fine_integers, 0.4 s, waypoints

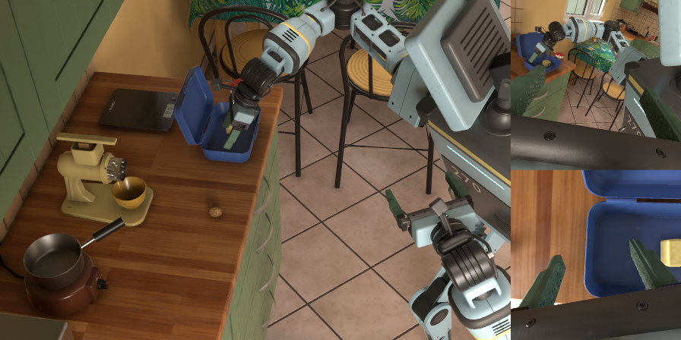R 442 -592 93, 38 -22 -90, -50 -87 0, 75. L 406 70 408, -35 -93 -7, -93 34 11, 110. Camera 1207 772 1484, -38 -61 -70, -82 56 -4
44214,-59163,9312,28505,-7618,6634,7548,40581,7045,40791,10507,-13475,8316,11000

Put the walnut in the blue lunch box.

54943,-46938,7429,29285,-5681,6878,7548,40611,7035,40774,10505,-13471,8314,11000
